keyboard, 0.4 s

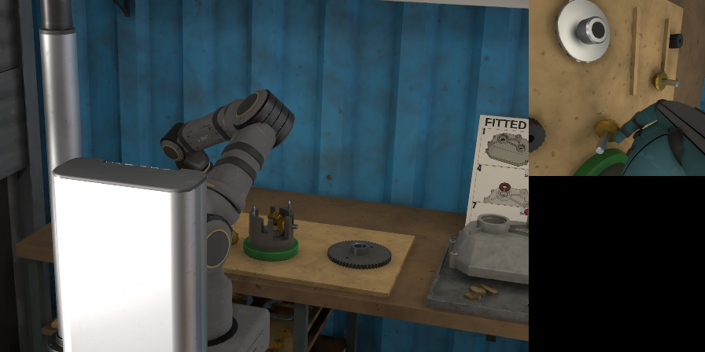R -67 695 1770, 55 73 -40, 5 45 89, 33, tips 13 8 104, 13 71 105, 6 36 62. Base. Camera 760, 1 31 95, 100 -2 0

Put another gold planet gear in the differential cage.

> d2 r5 w26 x1
